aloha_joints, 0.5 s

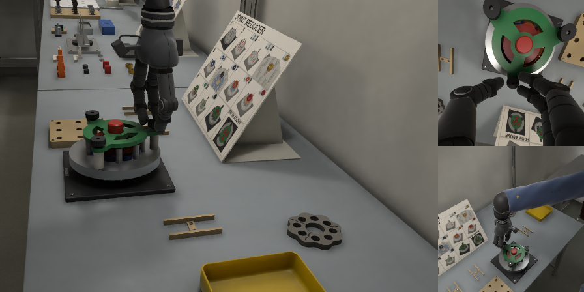R joints -5 135 8 121 -64 37 51, 558 -509 118, 0 0 -100, 11 99 0, 26, tips 0 -25 177, 15 24 178, -15 23 178. Torso joints 410. Base. Camera 141 -1259 450, 56 72 -41, 81 -58 8
[-0.094, 2.352, 0.133, 2.105, -1.111, 0.643, 0.891, 0.17, 0.000, -0.025, 0.177, 0.015, 0.024, 0.178, -0.015, 0.023, 0.178, 0.410, 0.000, 0.000, 0.000]

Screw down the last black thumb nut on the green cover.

[-0.086, 2.411, 0.072, 2.107, -1.016, 0.664, -0.060, 0.17, 0.000, -0.025, 0.176, 0.015, 0.023, 0.178, -0.015, 0.023, 0.177, 0.410, 0.000, 0.000, 0.000]
